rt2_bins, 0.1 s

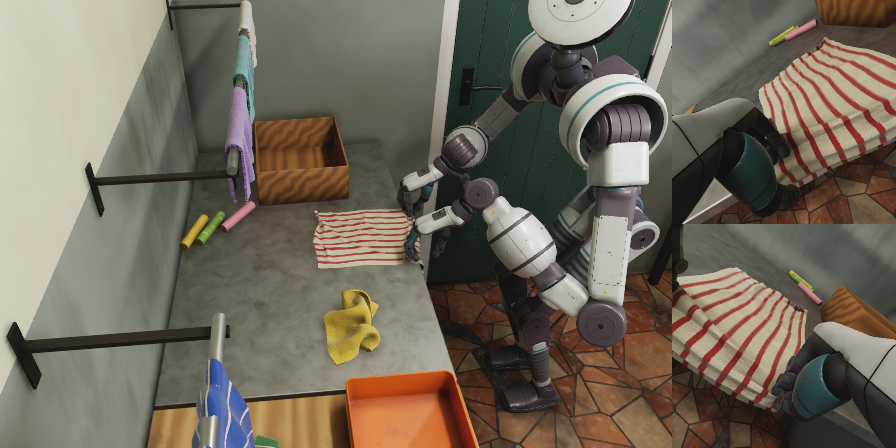R 488 -100 805, 14 0 -99, 99 -1 14, 0, tips 19 48 154, 30 61 154, 7 60 155. L 489 128 818, 7 1 -100, -100 0 -7, 41, tips 21 -27 153, 30 -89 154, 5 -88 154. Base. Camera 867 1406 1913, -7 -79 -60, -100 9 -1

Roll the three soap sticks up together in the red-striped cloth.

0 128 128 128 128 128 128 255 128 128 128 128 128 128 128 128 128 129 128 131 128 134 128 166 128 128 128 128 128 128 128 128 128 128 128 128
